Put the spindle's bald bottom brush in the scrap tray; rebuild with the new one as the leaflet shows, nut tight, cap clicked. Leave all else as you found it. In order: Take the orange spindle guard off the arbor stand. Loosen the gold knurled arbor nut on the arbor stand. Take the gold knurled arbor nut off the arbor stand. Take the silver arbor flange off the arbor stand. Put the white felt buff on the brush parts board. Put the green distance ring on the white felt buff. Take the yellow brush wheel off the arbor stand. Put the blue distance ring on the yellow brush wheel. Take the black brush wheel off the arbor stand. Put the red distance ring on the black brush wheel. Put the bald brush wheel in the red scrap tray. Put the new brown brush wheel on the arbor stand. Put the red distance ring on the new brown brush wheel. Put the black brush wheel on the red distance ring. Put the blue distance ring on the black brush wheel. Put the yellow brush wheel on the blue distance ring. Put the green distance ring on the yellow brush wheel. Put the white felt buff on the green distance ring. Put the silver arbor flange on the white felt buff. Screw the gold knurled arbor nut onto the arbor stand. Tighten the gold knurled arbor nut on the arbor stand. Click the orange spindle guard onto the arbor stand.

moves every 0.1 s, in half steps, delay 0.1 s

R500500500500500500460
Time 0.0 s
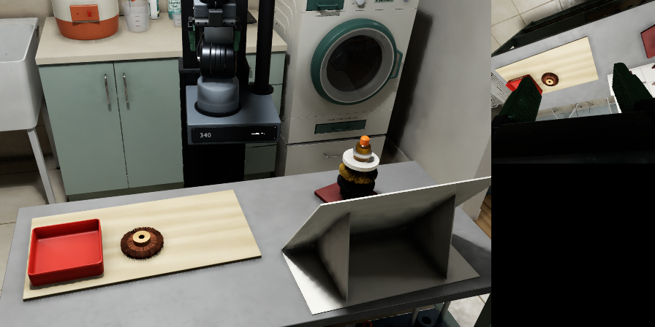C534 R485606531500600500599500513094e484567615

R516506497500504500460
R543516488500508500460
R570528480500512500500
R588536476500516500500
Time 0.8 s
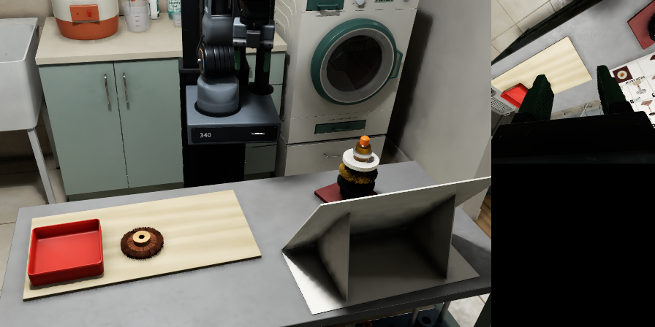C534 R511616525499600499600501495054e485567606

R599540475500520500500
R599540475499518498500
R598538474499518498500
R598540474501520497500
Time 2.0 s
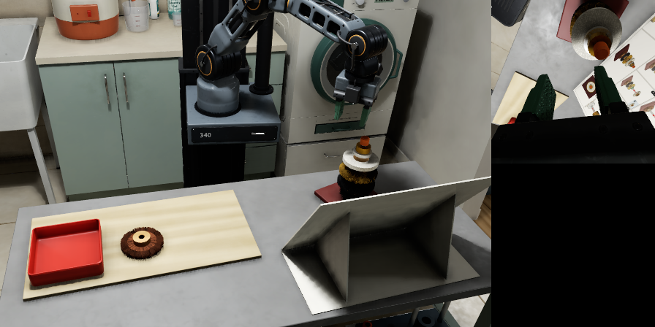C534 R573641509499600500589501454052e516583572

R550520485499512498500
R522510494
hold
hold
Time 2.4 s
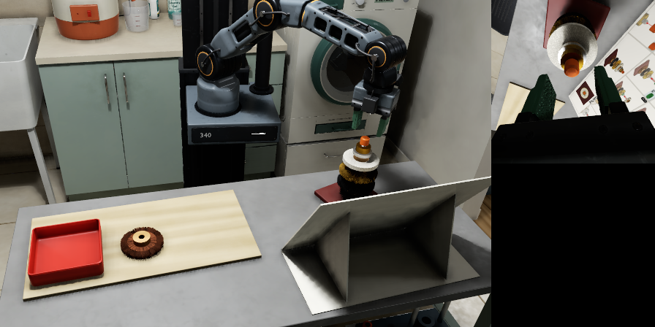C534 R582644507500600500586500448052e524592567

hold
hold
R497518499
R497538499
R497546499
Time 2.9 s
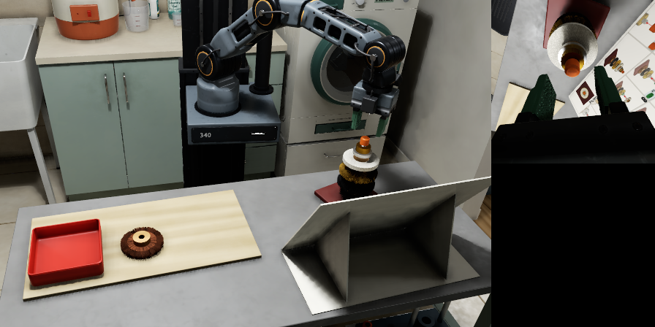C534 R582645507500600500586500448052e523592567

R497538499
R500522500
R500508500
hold
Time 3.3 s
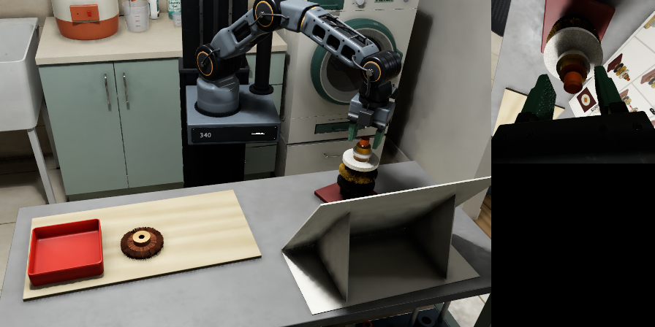C534 R582653507500600500586500448052e524592567

hold
R500498500500500500460
R500500500500500500460
R500500500500500500460
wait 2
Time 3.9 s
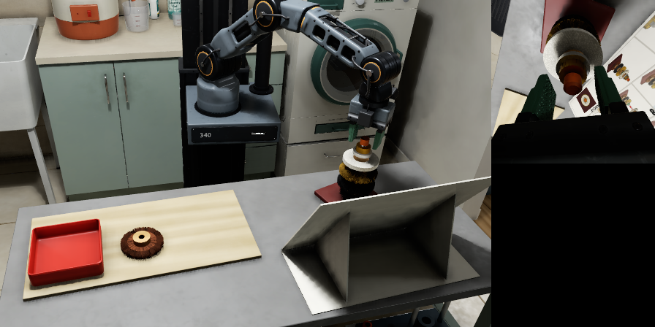C534 R582653507500600500586500448052e524592567

R500500500500500500460
R500500500500500500465
hold
hold
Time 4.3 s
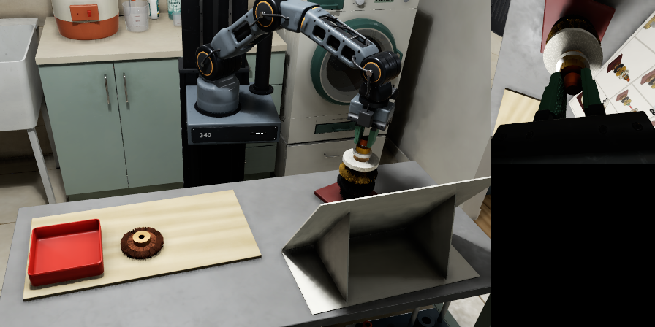C534 R582653507500600500586500448021e524592567

hold
R500498500
R500488500
R500476500
R500468500
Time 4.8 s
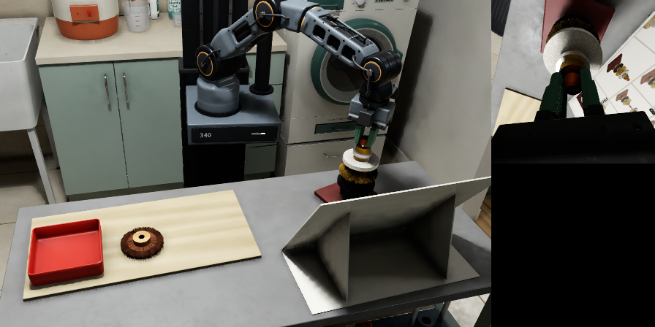C534 R582652507500600500586500448021e524592567

R496476495500502500500
R481484478500516500500
R462488461500530500500
R455498452500538500500
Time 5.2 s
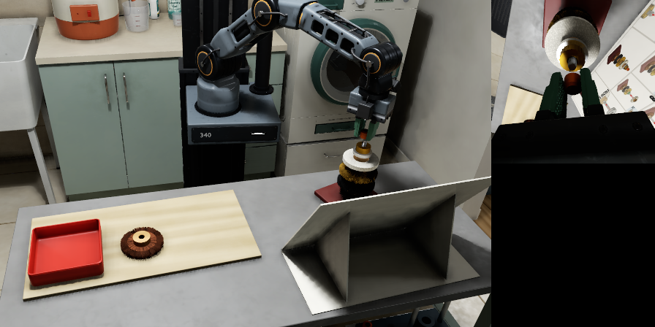C534 R579647504500600500581500442021e523592567

R458508453500540500500
R462522458500538500500
R465536463500538500500
R469554468500538500500
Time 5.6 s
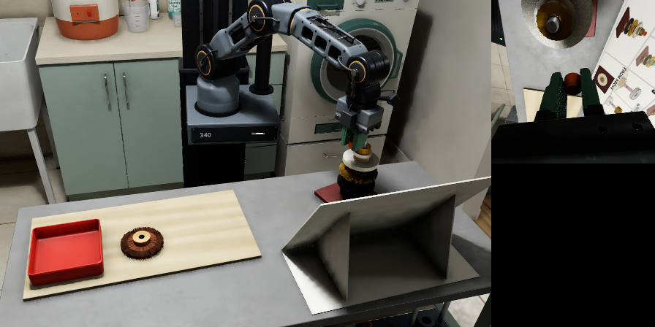C534 R570650494500600500562500421021e520594562

R474568473500538500500
R477578475500538500500
R477582475498538501500
R475582476498538501500
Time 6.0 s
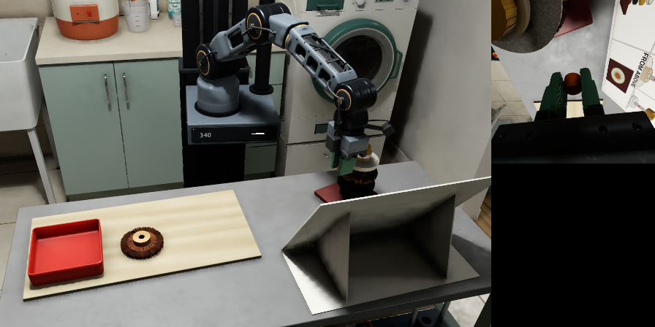C534 R565665488500600500537500407021e519598557

R475582476500538500500
R478586477500538500500
R481590478500536500500
R483594484500528500500
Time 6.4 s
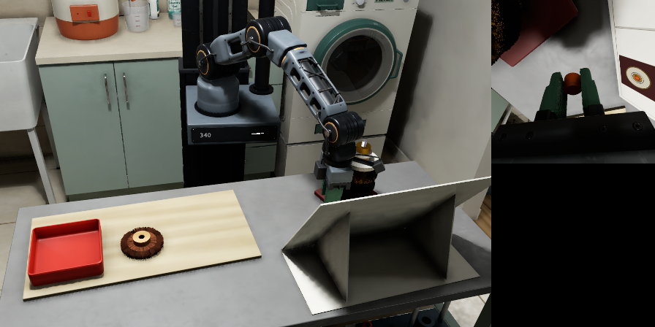C534 R560683483500600500509500400021e519605552

R489592490500516500500
R496566495498506501500
R499534498
R501512502
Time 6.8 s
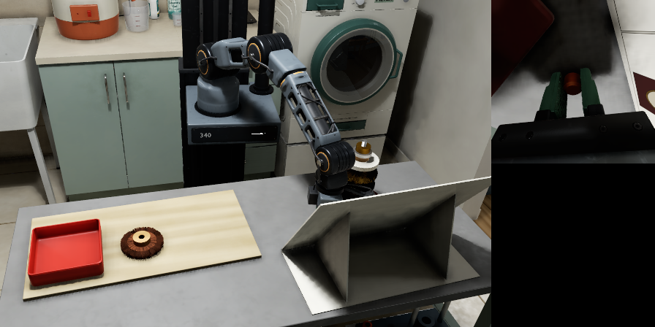C534 R559699481500600500498500400021e520614547

hold
hold
R500500500500500500537
hold
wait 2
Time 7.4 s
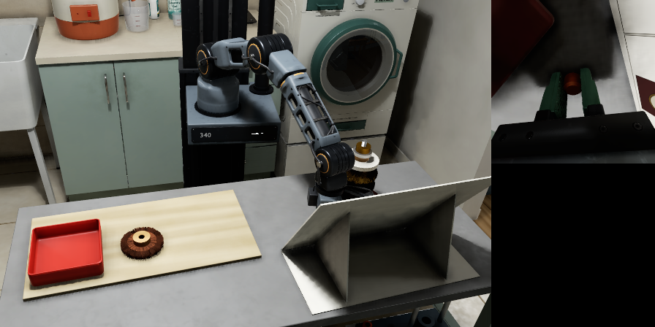C534 R559700481500600500498500400021e520614547

hold
hold
hold
hold
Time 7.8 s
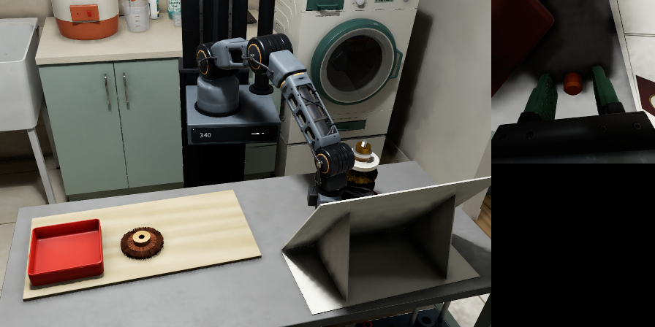C534 R559700481500600500498500400052e520614547

hold
hold
R500484500
R501454502500498500500
R505428506500488500500
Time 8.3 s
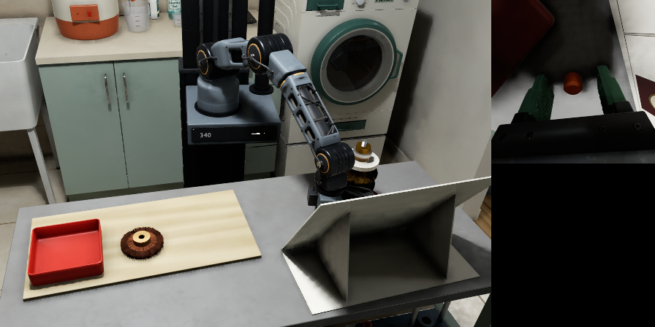C534 R559699481500600500498500400058e520614547

R510416513502474499500
R516418515502466499500
R517424516500464500500
R517428518500462500500
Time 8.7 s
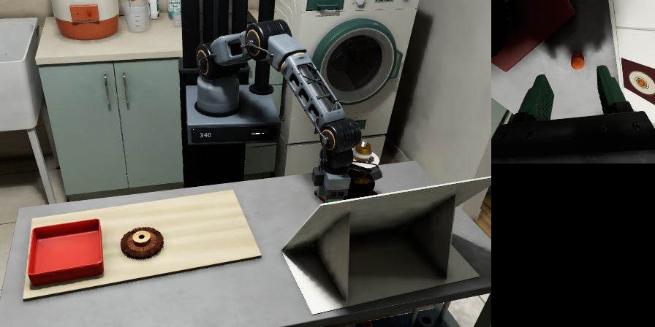C534 R561683483500600500514500401058e519606551

R517430518500462500500
R517430518500462500500
R517430518500464500500
R517430518500464500500
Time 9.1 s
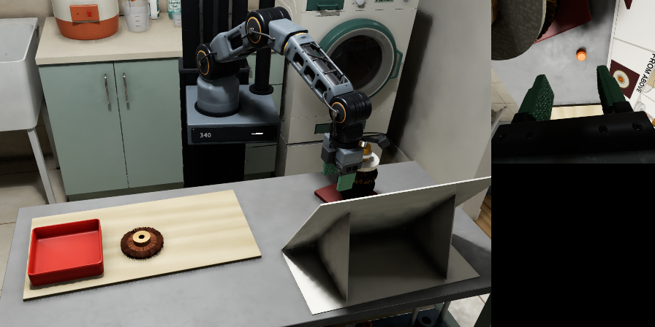C534 R564668487500600500541500409058e519599556

R517432518502462499500
R522436523503462501500
R528444531501464502500
R538456544500464500500
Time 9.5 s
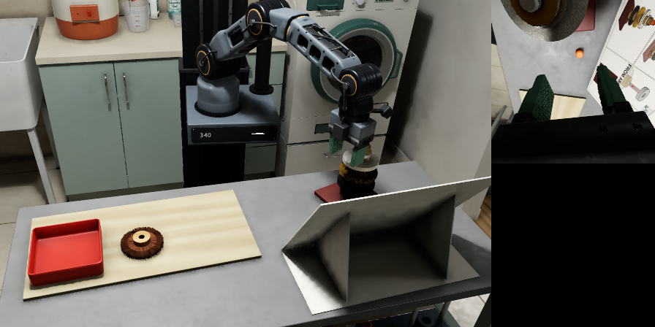C534 R568653492500600500565500424058e519595559

R552472559500462500500
R555498560500468500500
R545528549500478500500
R527548529502488499500
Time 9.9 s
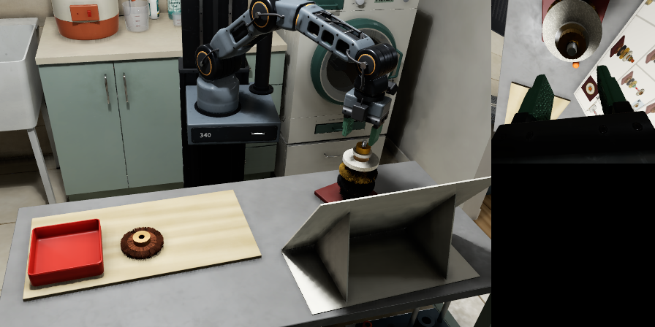C534 R579648504500600500583500445058e523592567

R510558511502494499500
R501546502
R500522500
R500504500
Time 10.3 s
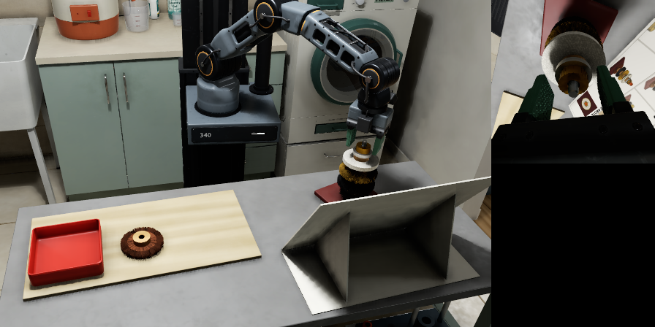C534 R582658507500600500586500448058e524593566

hold
hold
R498500501500500500460
R498500501500500500460
R500500500500500500460
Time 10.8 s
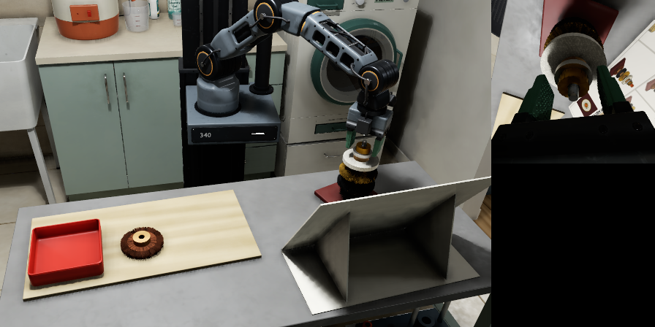C534 R581659507500600500586500448058e524593566

hold
R500500500500500500460
R500500500500500500461
hold
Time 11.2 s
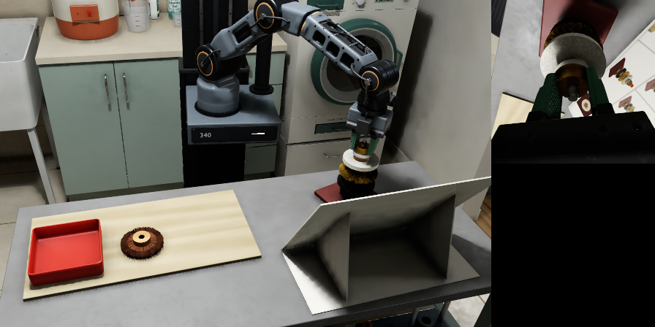C534 R582659507500600500586500448034e524593566

hold
R498500501500476500500
R498500501500434500500
R498500501500402500500
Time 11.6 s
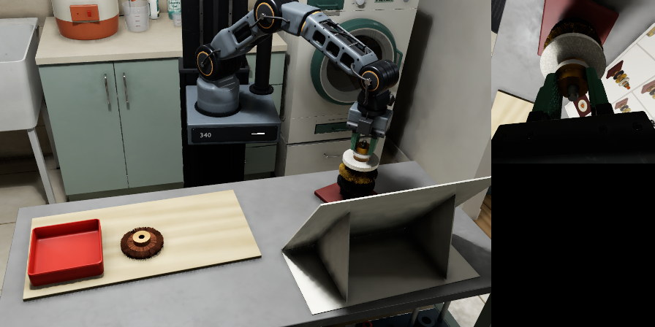C534 R582659507500600500591500459033e524593566

R498500501500392500500
R498500501500392500500
R498500501500394500500
R498500501500392500500
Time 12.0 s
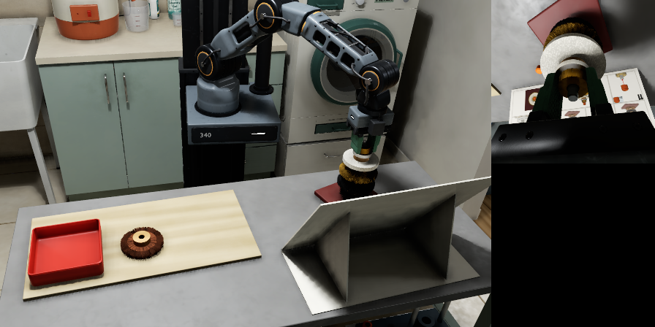C534 R582659507500600500594500534032e524593566

R497500499500392500500
R497500499502394499500
R497500499502394499500
R497500499502392499500
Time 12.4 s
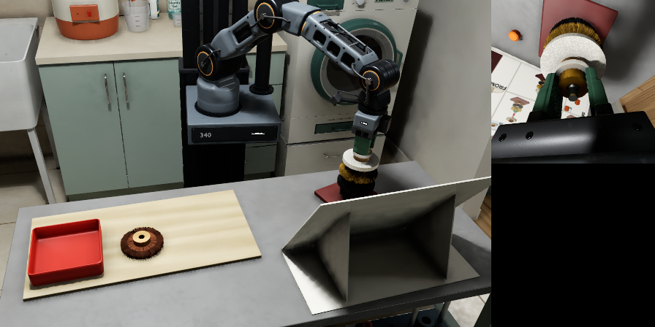C534 R582658507500600500542500591032e524593566

R497500499502392499500
R497500499502392499500
R497500499502394499500
R497500499502394499500
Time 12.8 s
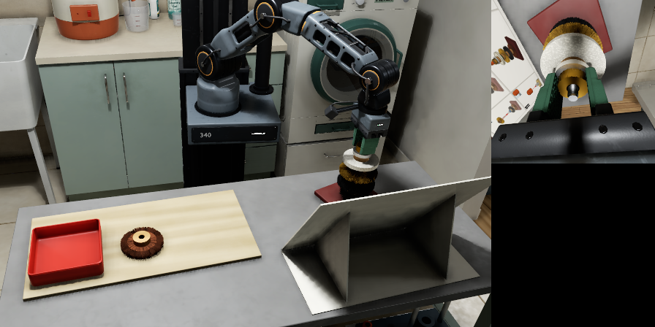C534 R582658507500600499465500594032e524593566

R497500499502394499500
R497500499500392500500
R496500497500392500500
R496500497500394500500
